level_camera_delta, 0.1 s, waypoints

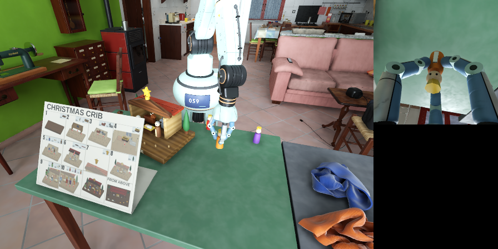R 136 457 617, -6 100 -5, 83 3 -56, 22, tips 0 -18 146, 16 9 146, -18 10 146. Base. Camera 559, 0 54 84, 100 0 0

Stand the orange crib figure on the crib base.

R452470502495597493486t500510496i487493493m513492493 B500500500
